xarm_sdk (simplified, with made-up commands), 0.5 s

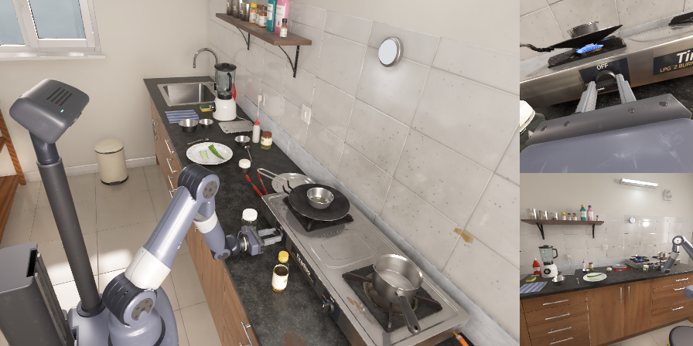R 598 155 62, 100 -2 -1, -2 -100 4, 38. Base. Camera 85 -666 931, 39 76 -53, 91 -41 8
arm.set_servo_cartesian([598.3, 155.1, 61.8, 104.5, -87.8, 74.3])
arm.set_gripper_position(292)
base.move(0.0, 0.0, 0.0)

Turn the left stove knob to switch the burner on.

arm.set_servo_cartesian([597.6, 154.5, 61.0, 91.2, -32.9, 88.7])
arm.set_gripper_position(0)
base.move(-0.1, -0.2, 0.0)
